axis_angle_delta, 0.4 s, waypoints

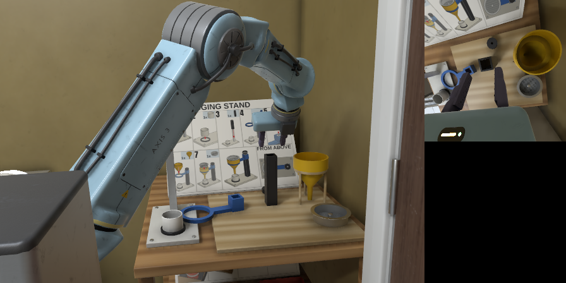R 519 -444 1042, 51 -2 -86, -3 -100 0, 44. Base. Camera -346 -194 1258, 97 -8 -23, -9 -99 -5

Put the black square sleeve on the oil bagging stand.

position: 1.7 0.7 -5.1; rotation: -0.01 0.01 1.00 1.0
